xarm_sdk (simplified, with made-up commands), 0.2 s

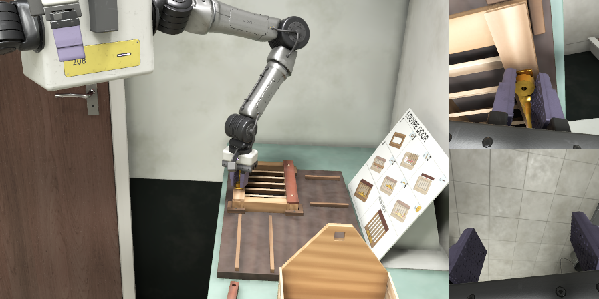R 502 -251 631, 13 6 -99, 93 -36 10, 94. L 199 366 85, 0 0 -100, -89 -45 0, 20. Base. Camera 1348 -591 840, -72 56 -40, 61 79 2
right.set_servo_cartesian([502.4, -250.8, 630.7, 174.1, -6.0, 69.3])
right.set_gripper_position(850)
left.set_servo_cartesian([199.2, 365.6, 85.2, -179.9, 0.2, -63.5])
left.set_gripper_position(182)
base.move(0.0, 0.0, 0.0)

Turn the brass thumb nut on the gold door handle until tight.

right.set_servo_cartesian([502.7, -250.7, 630.4, 174.1, -6.0, 69.3])
left.set_servo_cartesian([199.2, 365.6, 85.2, -179.9, 0.2, -64.6])
left.set_gripper_position(317)
